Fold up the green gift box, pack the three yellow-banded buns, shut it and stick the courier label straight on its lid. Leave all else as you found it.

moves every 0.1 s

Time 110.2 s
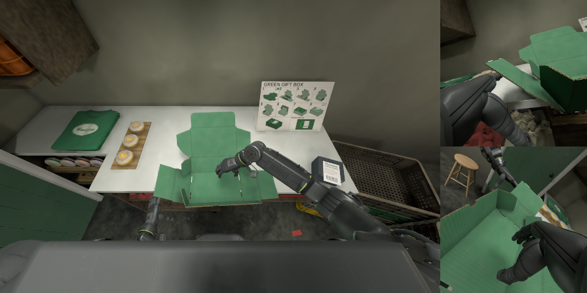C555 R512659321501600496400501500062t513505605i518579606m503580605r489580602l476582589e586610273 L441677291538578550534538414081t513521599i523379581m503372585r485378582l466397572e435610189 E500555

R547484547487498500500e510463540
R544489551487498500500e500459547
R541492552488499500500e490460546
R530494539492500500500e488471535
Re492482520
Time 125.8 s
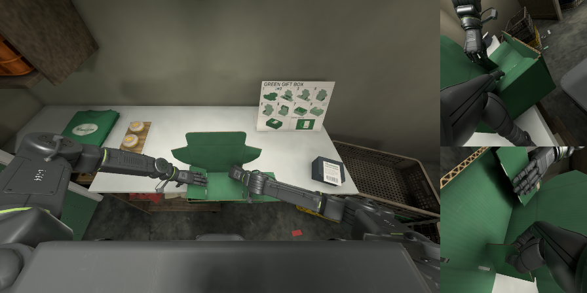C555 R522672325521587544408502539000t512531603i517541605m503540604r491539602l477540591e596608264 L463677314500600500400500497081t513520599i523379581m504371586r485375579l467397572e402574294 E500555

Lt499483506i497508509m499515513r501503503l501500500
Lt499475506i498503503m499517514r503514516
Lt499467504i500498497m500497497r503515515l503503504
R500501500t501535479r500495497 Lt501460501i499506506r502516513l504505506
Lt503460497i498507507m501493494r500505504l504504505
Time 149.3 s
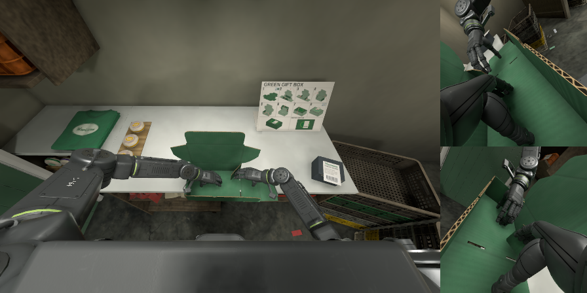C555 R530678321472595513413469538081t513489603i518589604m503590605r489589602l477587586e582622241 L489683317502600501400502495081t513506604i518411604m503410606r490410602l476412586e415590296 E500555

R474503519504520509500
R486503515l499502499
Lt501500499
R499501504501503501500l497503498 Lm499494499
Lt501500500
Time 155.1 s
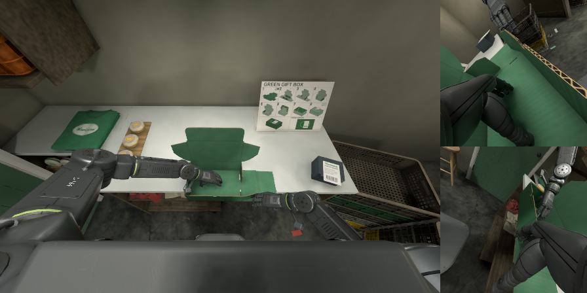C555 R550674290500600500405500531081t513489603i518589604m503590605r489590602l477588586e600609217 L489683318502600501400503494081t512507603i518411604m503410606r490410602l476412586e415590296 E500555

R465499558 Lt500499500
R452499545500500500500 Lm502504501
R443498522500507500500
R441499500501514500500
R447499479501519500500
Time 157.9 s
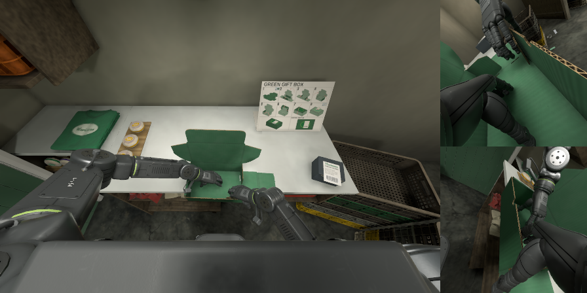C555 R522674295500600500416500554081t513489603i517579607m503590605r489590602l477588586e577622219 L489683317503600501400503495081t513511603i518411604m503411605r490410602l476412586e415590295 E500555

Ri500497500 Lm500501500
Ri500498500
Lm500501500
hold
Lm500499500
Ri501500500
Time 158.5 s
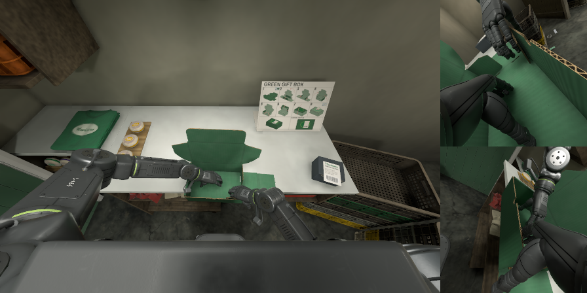C555 R522674294500600500416500554081t513489603i517578606m503590605r489590602l477588586e577622218 L489683317503600501400503495081t513511603i518411604m503411605r490410602l476412586e415590295 E500555

Lt499500500
R501500498 L499503498500500501500
R501501497500499500500 L498507497499500503500
L497508497499500504500
R500501497
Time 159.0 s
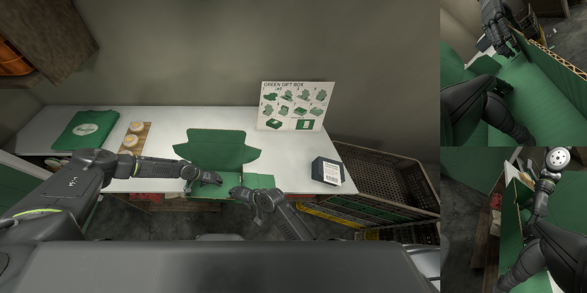C555 R523674294500600500416500554081t513489603i517580606m503590605r489590602l477588586e577622219 L489684317501600501400501495081t512510603i518411604m503409604r490410602l476412586e416590295 E500555

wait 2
R500501498 Lm501502502
Ri501498501 Lm501502503
R509499508501497500500 Lm501503503
R522497524501493500500
R539495527i501498500 Lt500502499
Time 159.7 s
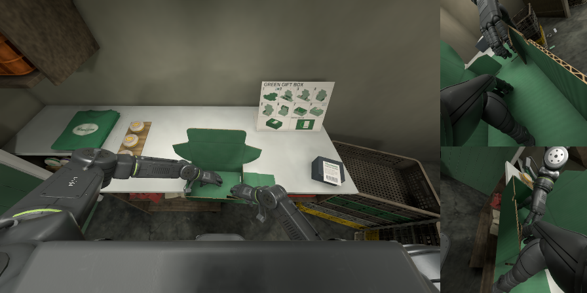C555 R525674296500600500415500552081t513489603i518579607m503590605r489590602l477588586e580622222 L489684317502600501400502495081t512510603i518411604m503408604r490410602l476412586e416590296 E500555

R554494518501497501500i501501499 Lm501504503
R563495501501503502500i500508498e540478489
R567497489502506504500i500510498e539472474 Lm501504503
R567498479503508504500i500508498e536468464
R565500471504509505500i500504499 Lm501505502
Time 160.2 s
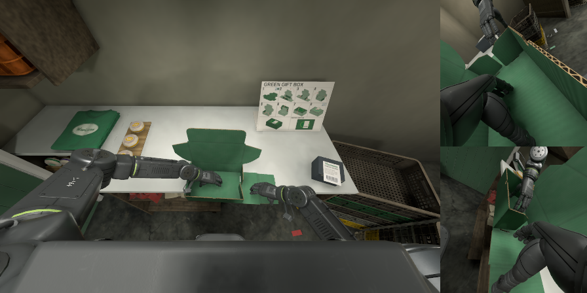C555 R550672296496600502416495555081t513489603i518588604m503590605r489590602l477588586e594613219 L489683317502600501400502495081t512512603i518411604m503409605r490410602l476412586e415590295 E500555

R560502462504510505500 Lt500500501
R555504455504510505500
R549505449504510505500e511461450 Lt501499501
R544507444505510506500e499465449 Lm501505502
R534506452504508504500
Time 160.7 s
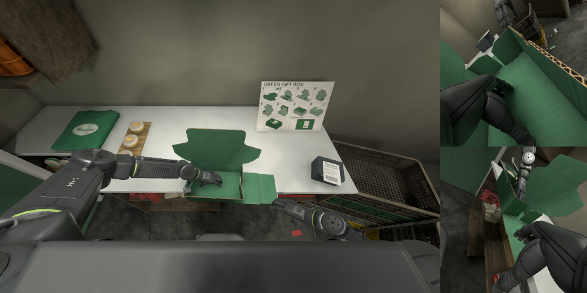C555 R570674278488599510425484564081t513489603i518589604m503590605r489590602l477588586e601598200 L489684317502600501400502495081t513511603i518411604m503410605r490410602l476412586e415590295 E500555

R522504468 Lt500498500
hold
R504501495500501500500 Lt501499500
Lt500499501
Lt502500501m502506503
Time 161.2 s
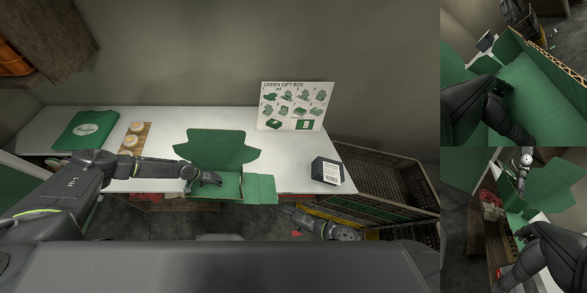C555 R574675273487599512427483566081t513489603i518589604m503590605r489590602l477588586e600594193 L489684317502600501400502495081t513510603i518411604m503410605r490410602l476412586e415590295 E500555

Lt501499500
hold
Lm502506502
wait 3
Lt500501500m502506502
hold
hold
Lt499502499
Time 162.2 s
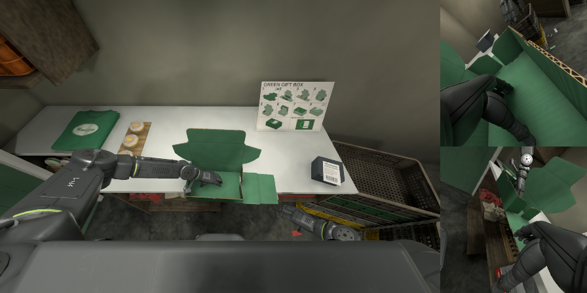C555 R574675273487599512427483567081t513489603i518589604m503590605r489590602l477588586e600594193 L489684317502600501400502494081t513511602i518411604m503410605r490410602l476412586e415590295 E500555

Lt499504498
Lt499505498
Lt500501500m503507502
Lt500497501
Rt500498499i501510496m500512498r499511496l497506496 Lt500496502
Rt501490496i502513494m500519494r498519491l496506496
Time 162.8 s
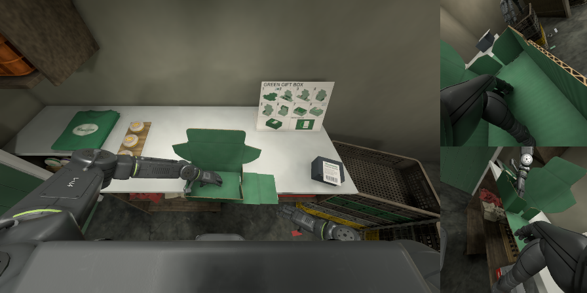C555 R574675272487599512427483567081t513489603i518591603m503593605r489593601l476589585e600594193 L489684317502600501400502494081t513512602i518411604m504410605r490410602l476412586e415591295 E500555

Ri502510495m500520492r497518490l495505496 Lm502507503
Ri502508495m500519489r497517488l496505496
Ri501508495m500514492r498514489l497505495
Ri501509493m500510494r499510491
Ri501509492m500507495l498505495
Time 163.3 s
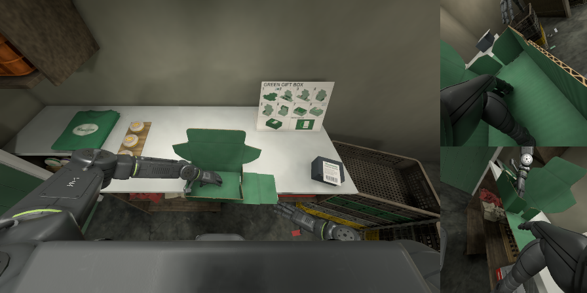C555 R574675273487599512427483567081t514479599i521608594m503621592r486620584l471596580e600594193 L489684317502600502400502494081t512511603i518411604m504410605r490410602l476412586e415590295 E500555

Ri501509492m500506495l498505495
Ri501511489m501506495r500501499l498505495
Ri501507492l498505495 Lt501498501m502508503
Rl498504495
Rl499503496
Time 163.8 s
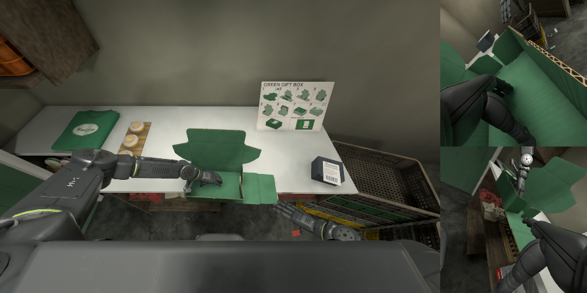C555 R574675273487599512427483567081t514479599i522620581m504629586r485622582l468603573e600594193 L489684317502600502400502494081t513510603i518411604m504410605r490410602l476412586e415590295 E500555

Lm502508502
hold
Lt500499500
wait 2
R499500500 Lm501508502
R498500500
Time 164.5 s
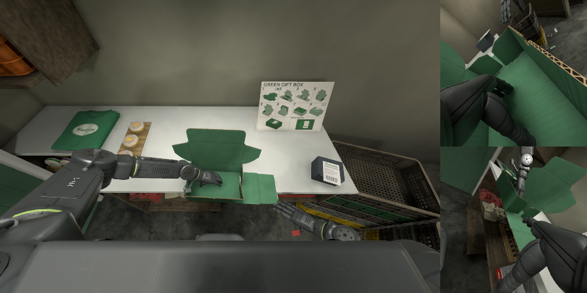C555 R574675273487599512427483567081t514479599i522620581m504629586r485622582l468603572e600594193 L489684317502600501400502494081t513510603i518411604m503410605r490410602l476412586e415590295 E500555

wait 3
Lm502508503
hold
hold
R498520491503505503500 Lt500499500
R496541484505510506500
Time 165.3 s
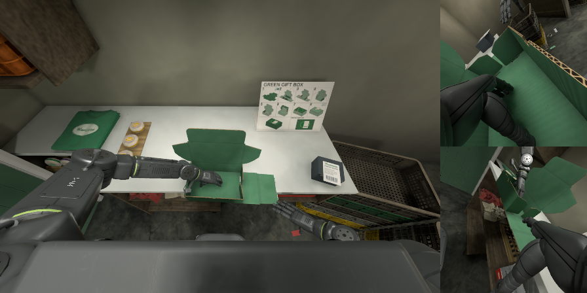C555 R573676272487598512428482567081t514479599i522620581m504629586r485622582l468604572e598595193 L489684317502600501400502495081t513510603i518411604m503410605r490410602l476412586e415590295 E500555

R494559484506511506500 Lt500499500
R493563494505509504500 Lt500498500
R494552517
R496533537 Lt500497501
R500502544500498500500 Lt500497501m502509502
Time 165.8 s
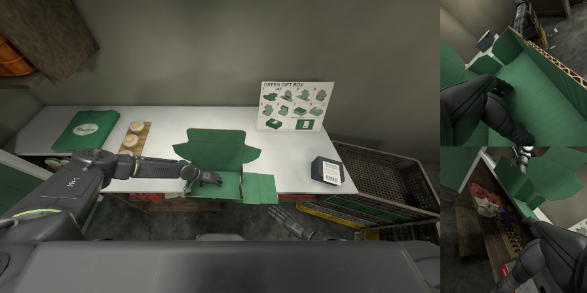C555 R572697274483596520437474573081t514479599i522620581m504629586r485622582l468604572e583611198 L489684317502600502400502494081t513508603i518411604m503410605r490410602l476412586e415590296 E500555

R501475540499494500500 Lt500497501
R499454535500490499500l498503495
R494444533500487499500r499501499l499502497e543479515 Lt500498500
R486440532499485499500m499501499l499501499
R477440532498483498500i499501499
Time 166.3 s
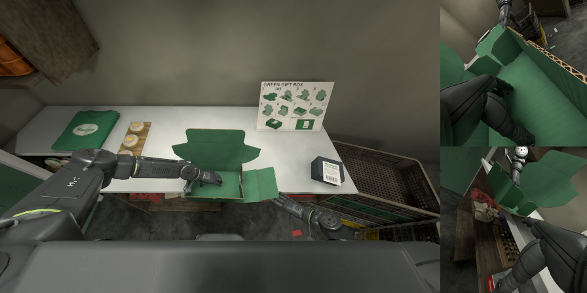C555 R570682288481597517428475564081t514479599i523619582m504629586r485622581l468604571e596606206 L489684317502600502400502494081t513508603i518411604m503410605r490410602l476412586e415590296 E500555

R467444532497482497500i499501500r500499500 Lm503509502
R459449531497482496500i499500501l500499500
R451458531497482495500i500501499l501499501
R445466531497483495500i501503496 Lt499498501m503508503
R441480529497481494500i501502497m501501498
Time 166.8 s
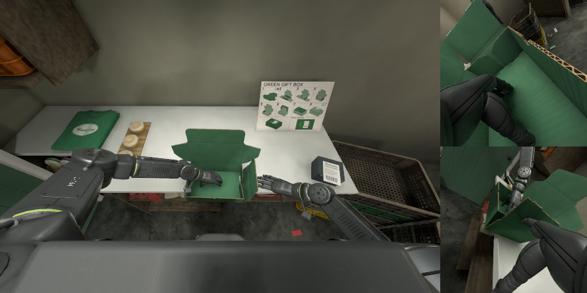C555 R557664299483598509414481548081t514479599i522620583m503628587r485621582l468604571e606604222 L489684317502600501400502494081t514508603i518411604m503411605r490410602l476412586e415590296 E500555

R441493527497480493500i501501499m501503495
R449512523497479490500i500499501m501504493 Lt499498500
R457528520497479488500 Lt499499500
R463542519498481489500m501503496
R466547519499483491500m501499503
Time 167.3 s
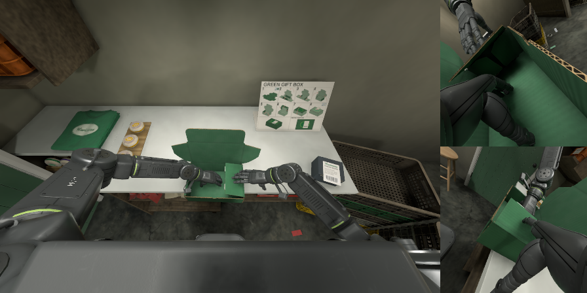C555 R536668310495600501402495521081t514479599i522621581m504632580r485621581l468604571e595614243 L489684317502600501400502494081t513507604i518411604m504410605r490410602l476412586e415590295 E500555

R476537514m500495508r500500501
R486522508500494497500m499496506r501497505 Lt499499500
Ri500499502r501495507
Ri500499502m499498502r501494507
Ri500499501
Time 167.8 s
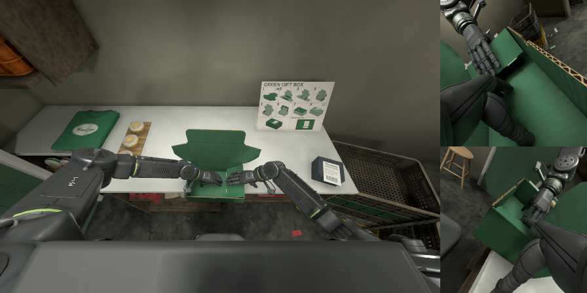C555 R530677314499600500401499511081t514479599i522621581m504629586r485621583l468604571e588618251 L489683317502600501400502494081t513507603i518411604m504410605r490410602l476412586e415590295 E500555

R500500500500500499500m500500499r500500499
Ri500500499m500501499r500505493
Ri500501499r500505492
Ri500501499r500505492
Rr500501499
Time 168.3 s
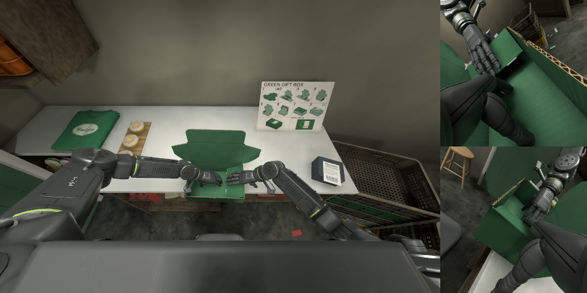C555 R530678314500600500401500511081t514479599i522621581m503629585r485624578l468604571e588618251 L489683317502600501400502494081t513507603i518411604m504410605r490410602l476412586e415590295 E500555

Rm501499501r500498503 Lt498499500
Rr500497505l499499501 Lm502509502
hold
Rm500498502r500499502
hold
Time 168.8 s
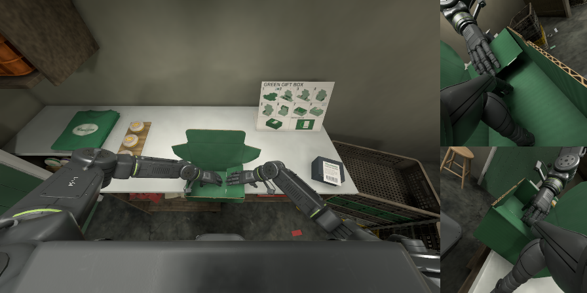C555 R530677314500600500401500511081t514479599i522621581m504629586r485622581l467603571e588618251 L489684317502600501400502494081t513507603i518411604m503410605r490410602l476412586e415590295 E500555

Rl500499501
hold
Rm500499501l501500500
Rm500500501
Rl501501500
hold
Rr499499501 Lm502509503
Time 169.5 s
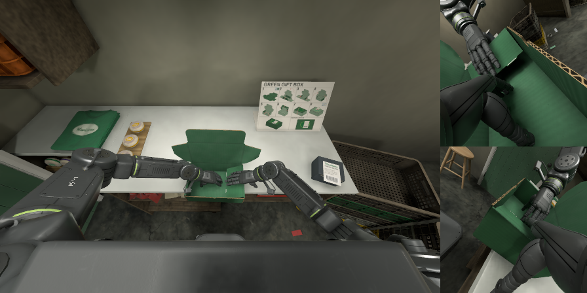C555 R530677314500600500401500511081t514479599i522621581m504629586r485622581l468604571e588618251 L489684317502600501400502494081t513507603i518411604m503410605r490410602l476412586e415590295 E500555

Rm500501498
Rm500505493r499498501l499500500
Rm499506492
Rm500506492r500498501
Rm500499500
Rm500496505r501499502
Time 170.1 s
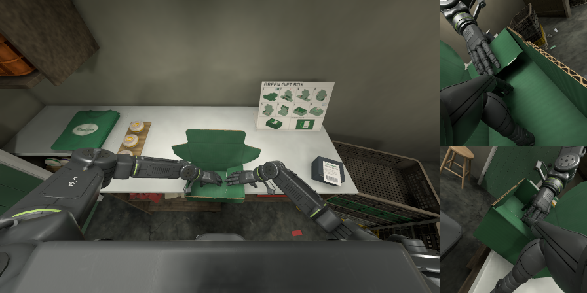C555 R530678314500600500401500511081t514479599i522621581m503634580r485621581l468604571e588618251 L489683317502600501400502494081t513507603i518411604m503410605r490410602l476412586e415590295 E500555

Rr501496505
Rr502495507
Rm500504494r501494507
Rm500504495r501496505
Rm500503497r500499501
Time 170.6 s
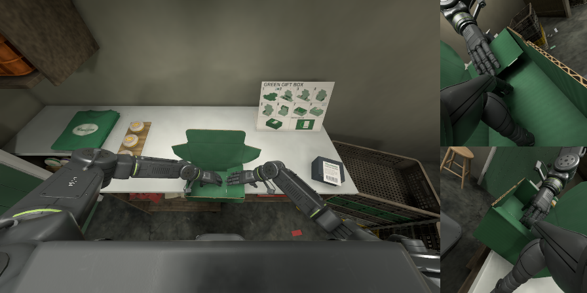C555 R530677314500600500401500511081t514479599i522621581m503630585r486619586l468604571e588618251 L489683317502600501400502494081t513507603i518411604m503410605r490410602l476412586e415590295 E500555

Rm500500499r500502497
Rm500498502r499506493 Lt499499500
Lm502509502
Rr499505493
Rr499505492l500500499
Ri500499501m500499502r500501498l499503496
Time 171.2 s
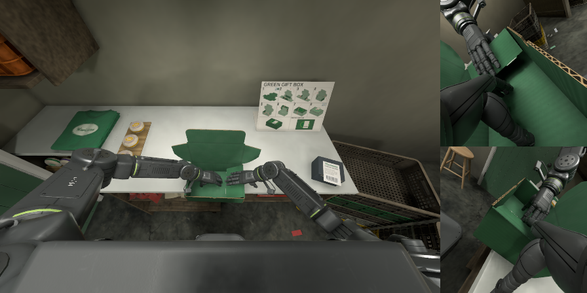C555 R530678314500600500401500511081t514479599i522621581m503630585r485624579l468604571e588618251 L489684317502600501400502494081t513507603i518411604m503410605r490410602l476412586e415590295 E500555

Ri500498502m501498503r500499500l498504494
Rm501497503
Rm501499501l500499500
Rm501502496r500503496l501497504
Ri501500500m500502497r500505492l502497505
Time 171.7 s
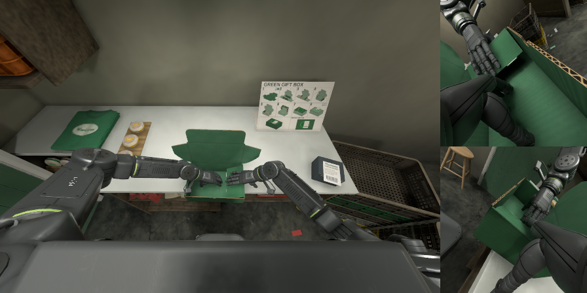C555 R530677314500600500401500511081t514479599i522620582m504629586r485622582l467606567e588618251 L489684317502600501400502494081t513507603i518411604m503410605r490410602l476412586e415590295 E500555

Ri500501500m500500499l501498503
Ri500501499m499499501r500502497
Rr500500501
Ri500499501r500499501l500499501 Lm502509503
Ri500498502m500499502r500498502
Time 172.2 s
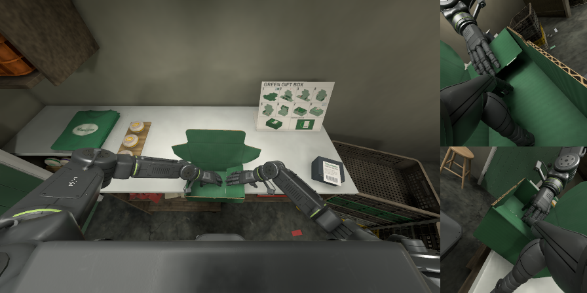C555 R530677314500600500401500511081t514479599i523621581m504629584r485623580l468604571e588618251 L489684317502600501400502494081t513507603i518411604m503410605r490410602l476412586e415590295 E500555

Rm500497505r500498502l500498502
Rm500495507
Rm500498503 Lm502510502
Rl501500501
Ri500501499m499505493l500501500
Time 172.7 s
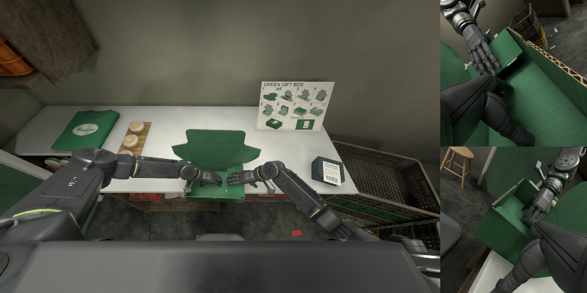C555 R530677314500600500401500511081t514479599i523619582m504628587r485622581l468603572e588618251 L489684317502600501400502494081t513507603i518411604m503410605r490410602l476412586e415590295 E500555

Rm499506492l500501499
Rm499506492
Rm500504494l498504494
Rm501499501l498504494
Rm501496505l498504494
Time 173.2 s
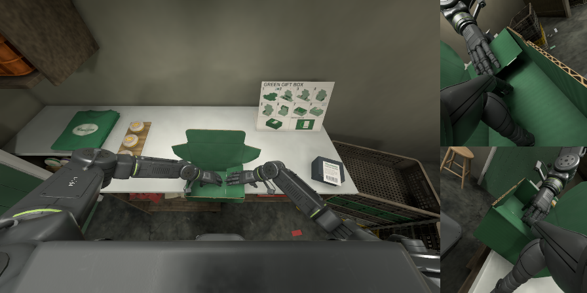C555 R530677314500600500401500511081t514479599i523621581m503633580r485622581l467606568e588618251 L489684317502600501400502494081t513507603i518411604m503410605r490410602l476412586e415590295 E500555

Rm500496505r500499502l500500499
Ri500499501r499498502l501498502
Rr499497503l501497504
Ri499499502r499497503l501498503
Lt500498501
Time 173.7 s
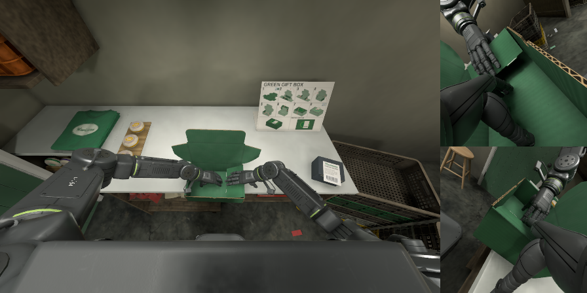C555 R530677314500600500401500511081t514479599i522621582m503629585r485621582l468604570e588618251 L489684317502600501400502494081t513507603i518411604m503410605r490410602l476412586e415590295 E500555

Ri500500501r500498502
Lm502510503
Ri501503496r501499501
Ri501505493r501500500
Ri501505493r501501500
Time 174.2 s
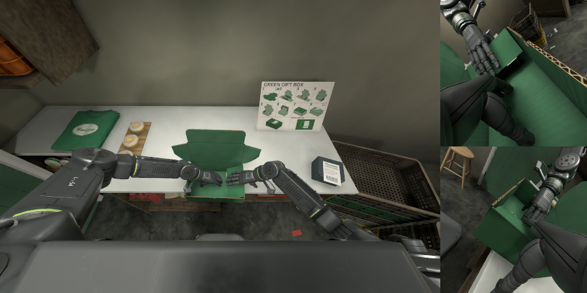C555 R530678314500600500401500511081t514479599i523623579m503629585r485622582l468604571e588618251 L489683317502600501400502494081t513507604i518411604m503410605r490410602l476412586e415590295 E500555

Ri500502497r501501500
Ri500499501r500500501 Lt499499500
Ri500498502m501499501r500498501
Rm501498502r498501498
Ri500502497m501499502r498501497
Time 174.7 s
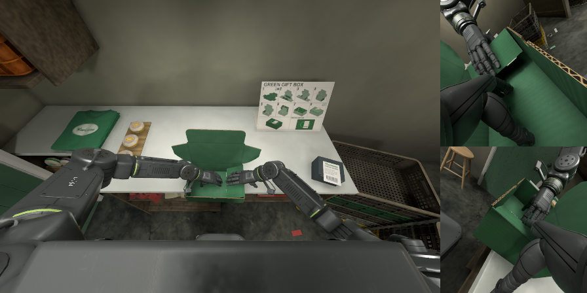C555 R530677314500600500401500511081t514479599i523620582m504629586r485623581l468604571e588618251 L489683317502600501400502494081t513507604i518411604m503410605r490410602l476412586e415590295 E500555

Ri500505493m500500501r499500499
Rr500499501
Ri501505492r501499502
Ri500500499m499503496
Ri500498502m499505492
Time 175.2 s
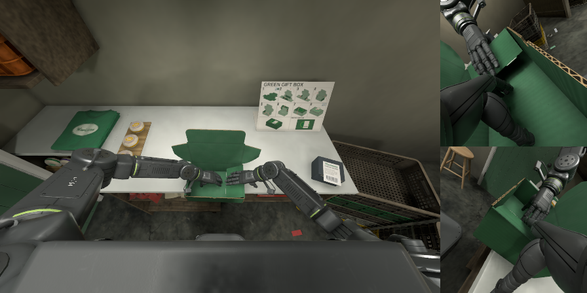C555 R530677314500600500401500511081t514479599i523623578m503631584r485622581l468604571e588618251 L489683317502600501400502494081t513507603i518411604m503410605r490410602l476412586e415590295 E500555

Rm499505492r501499501
Rm500500499r501498503l500499501
Ri501504494m501499501r501498503
Ri501505493m501499502r501497504 Lt500499500
Ri501505493
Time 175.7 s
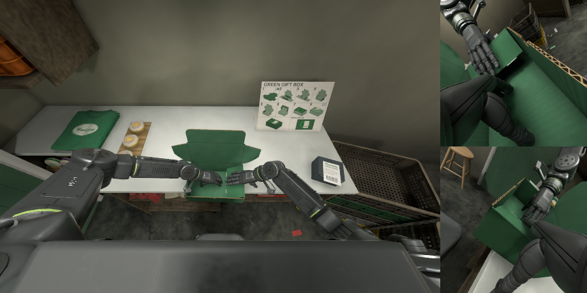C555 R530677314500600500401500511081t514479599i523623579m504630585r485622582l468603571e588618251 L489683317502600501400502494081t513507603i518411604m503410605r490410602l476412586e415590295 E500555

Ri500501499m500500499
Ri500497504m500498501r501498502
Ri499496505r501499501 Lm502510502
Ri499497504r501500499
Rr500500499
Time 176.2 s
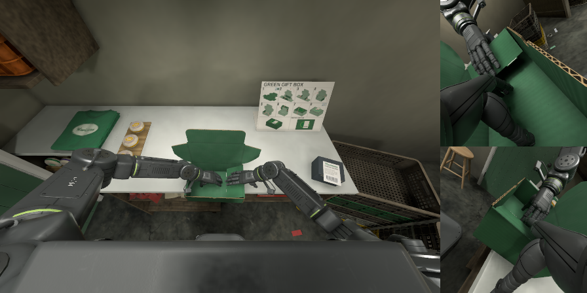C555 R530678314500600500401500511081t514479599i522621581m504628585r486621582l468603571e588618251 L489684317502600501400502494081t513507603i518411604m503410605r490410602l476412586e415590295 E500555

Ri500499501r500500498
Rr500500499l500501500
Rr499501500
Rm500500501r500500501
Rm500499503
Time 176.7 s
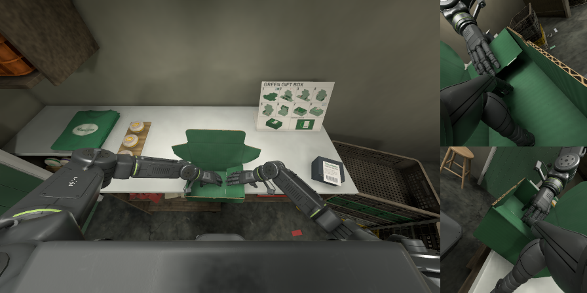C555 R530678314500600500401500511081t514479599i522621581m504629585r485623581l468604571e588618251 L489684317502600501400502494081t513507603i518411604m503410605r490410602l476412586e415590295 E500555

Ri501499501m500496505
Rm499497504r500499502
hold
Rm499499501r500500501
Ri499500500m499501498
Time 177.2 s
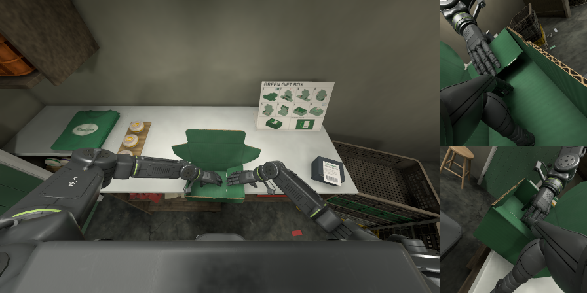C555 R530677314500600500401500511081t514479599i523620582m503628588r485622582l468604571e588618251 L489684317502600501400502494081t513507603i518411604m503410605r490410602l476412586e415590295 E500555

Rm500506492 Lm502509503
Rt499510504i498494506m500506492r501496504l502496504
Rt499522506i498494508m500502497r501495505l505492509
Rt498529505i500501499m500492509r500500499l505495505
Rt499535504m500485515r500498501l498503497
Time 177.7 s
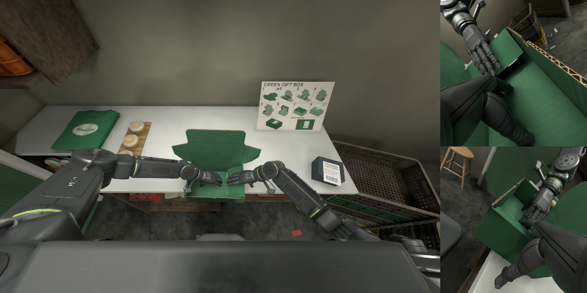C555 R530677314500600500401500511081t512502605i522618585m503625590r486619584l471600576e588618251 L489683317502600501400502494081t513507603i518411604m503410605r490410602l476412586e415590295 E500555

Rt501539500i500500501m500483515r502487510l497504495
Rt503536497i498492508m500495504r503483513 Lm502510502
Rt504526496i497494507m500506495r502482511l503495505
Rt503515496i497484512m500507494r500481509l506491509
R500500499t500502499i499483511r498481508l505491509
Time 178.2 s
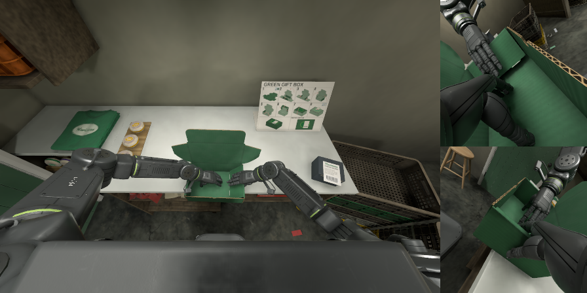C555 R530678314500600500401500511062t514540604i519610592m503620596r488602597l472597579e588618251 L489684317502600501400502494081t513507603i518411604m503410605r490410602l476412586e415590295 E500555

Rt499495500i502482510r497480507l502485510
Rt499494499i503481507r498480505l496483509
Rt500492498i503480506r498479503l496482508
Rt501501497i501480504m500502498r498479502l497482505
Rt504517491i499480501r500480500l502482503
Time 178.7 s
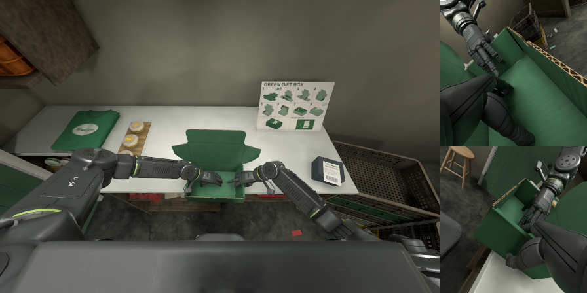C555 R530678313500600500401500511049t513536601i522575606m503619596r483575605l470571592e588618251 L489684317502600501400502494081t513507603i518411604m503410605r490410602l476412586e415590295 E500555

Rt506526485i498480499r502480499l503483502
Rt507531479i497481498r505481498l503483500 Lt499498500
Rt507533476i497481497r506481497l503483500
Rt507533474i497481497r507481497l504483500
Rt505531479i496484498m500505495r507489497l506489499 Lt499499501
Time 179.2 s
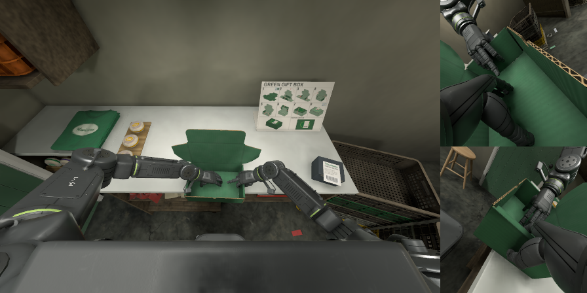C555 R530678313500600500400500509034t516543600i520559605m503619596r489560604l471560594e588617251 L489684317502600501400502495081t513507603i518411604m503411605r490410602l476412586e415590295 E500555

Rt507533470i497490500m500498501r503484497l507486498
Rt506532466i499493500m500492506r500482494l507485497
Rm500482511 Lt500499500
Rm499480511l506485497 Lm502508503
Ri499492499m498479509
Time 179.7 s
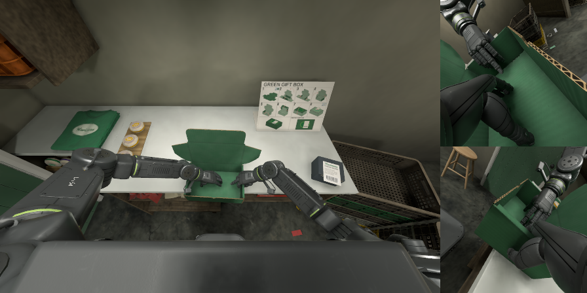C555 R530678313501600500400501508024t516543599i518559606m503600608r489559603l473558593e588617251 L489683317502600501400502494081t513507604i518411604m504411605r490410602l476412586e415590295 E500555

Rt505532467m499478506 Lt501499500
Rm501478505
Rm501478503l505486497 Lm502508503
Rm501478500
Rm501479499
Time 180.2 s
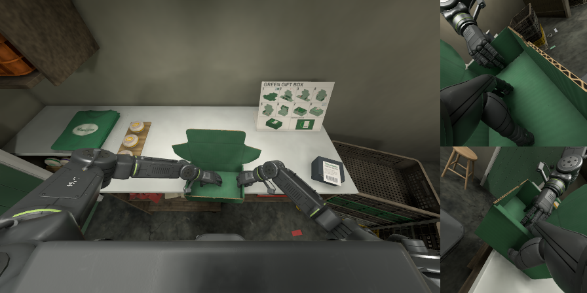C555 R530678313501600500400501508005t515543599i518559606m503561615r488558603l472558593e588617251 L489683317502600502400502495081t513506603i518411604m504411606r490410602l476412586e415590295 E500555

Rm501484498l506487497
Rm501488497 Lm501508502
hold
Lm501507502
hold
Lt502499500
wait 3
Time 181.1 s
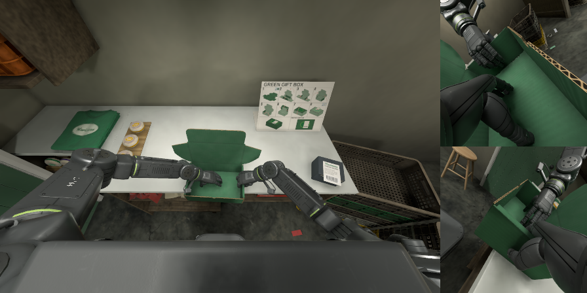C555 R530678313500600500400500508004t515542599i518558606m504558615r488558603l472557593e588617251 L489683317502600502400502495081t513506603i518411604m503411605r490410602l476412586e415590295 E500555

hold
R500502501 Lm502507502
R500505501
R500508501
R500511501
R500514501 Lm502506502
R501516500
